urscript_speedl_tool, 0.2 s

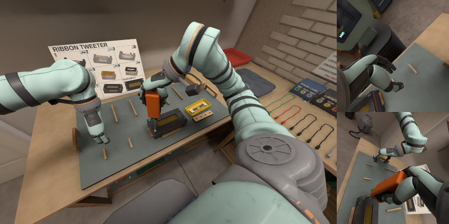R -30 266 255, -1 100 2, -99 -1 10, 36, tips 13 13 104, 17 61 106, 3 61 106. L -212 377 197, -13 97 21, -50 -24 83, 37, tips 13 -15 104, 18 -64 105, 3 -65 106. Base. Camera 515, 5 77 64, 100 -7 0

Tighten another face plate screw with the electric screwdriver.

speedl(in_tool([0.002, 0.004, 0.020, 0.00, 0.00, 0.00]), a=5) # right
rq_move(189) # right
set_thumb([0.000, 0.000, 0.000]) # right
set_index([0.000, 0.000, 0.000]) # right
set_middle([0.000, 0.000, 0.000]) # right
speedl(in_tool([0.000, 0.000, 0.000, 0.00, 0.00, 0.00]), a=5) # left
rq_move(137) # left
set_thumb([0.000, 0.000, 0.000]) # left
set_index([0.000, 0.000, 0.000]) # left
set_middle([0.000, 0.000, 0.000]) # left
set_base([0.000, 0.000, 0.00])
